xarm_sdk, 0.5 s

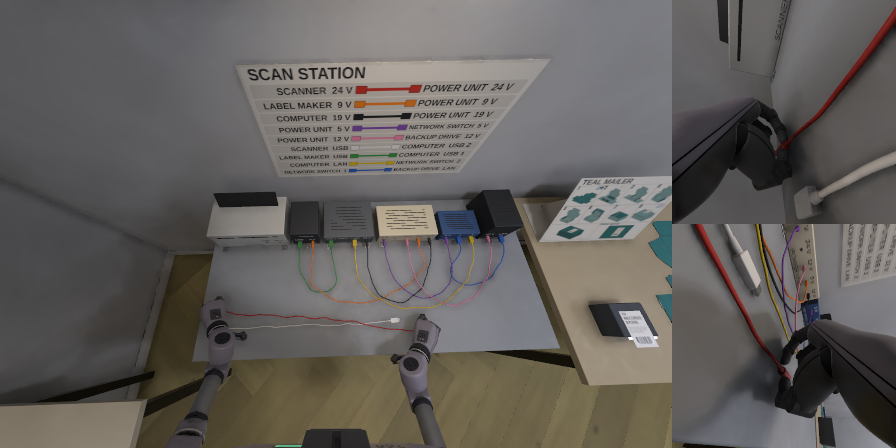R 200 -350 3, 4 -64 -77, 99 -10 13, 7, tips 13 31 108, 22 63 109, 5 45 63, -12 42 57, -28 39 51. L 269 476 3, 4 63 -77, -99 -11 -13, 0, tips 14 -37 108, 22 -57 109, 5 -45 63, -12 -43 56, -28 -40 51. Base. Head 0 66. Camera 220 0 934, 41 0 -91, 0 -100 0
right.set_servo_cartesian([200.3, -349.7, 3.4, 170.4, 38.6, 78.0])
right.set_gripper_position(65)
right.move_thumb(12.8, 31.4, 107.8)
right.move_index(22.3, 62.8, 109.4)
right.move_middle(5.0, 44.8, 63.2)
right.move_ring(-11.7, 42.0, 56.6)
right.move_little(-27.6, 39.4, 51.4)
left.set_servo_cartesian([268.6, 476.2, 2.9, -170.1, 38.4, -77.6])
left.set_gripper_position(0)
left.move_thumb(14.1, -37.0, 107.6)
left.move_index(21.8, -57.3, 108.8)
left.move_middle(5.0, -44.9, 62.8)
left.move_ring(-11.8, -43.2, 55.6)
left.move_little(-27.7, -39.9, 50.9)
base.move(0.0, 0.0, 0.0)
head.move(-0.1, 66.0)

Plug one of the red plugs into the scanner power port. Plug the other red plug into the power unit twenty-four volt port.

right.set_servo_cartesian([199.1, -355.7, 2.2, 170.4, 38.6, 78.1])
right.set_gripper_position(54)
right.move_thumb(14.9, 32.3, 108.3)
right.move_index(22.4, 62.2, 109.7)
right.move_middle(5.0, 43.6, 69.9)
right.move_ring(-11.7, 40.3, 62.3)
right.move_little(-27.1, 38.4, 56.1)
left.set_servo_cartesian([265.5, 476.4, 0.0, -170.6, 38.6, -77.8])
left.set_gripper_position(4)
left.move_thumb(21.8, -58.7, 93.8)
left.move_index(19.8, -34.3, 91.7)
left.move_middle(5.0, -45.0, 62.8)
left.move_ring(-11.6, -43.3, 55.6)
left.move_little(-27.5, -40.0, 50.8)
base.move(0.1, -0.1, 0.0)
